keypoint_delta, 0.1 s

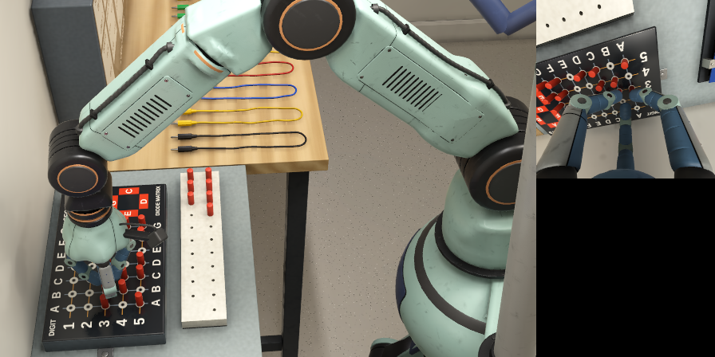R -233 954 716, 0 100 0, -65 0 -76, 12, tips 0 -14 145, 13 7 146, -12 7 145. Base. Camera 1036, 0 72 70, 100 -1 0

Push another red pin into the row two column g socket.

R526495534503500504497500497t500498501i501501500m498501501
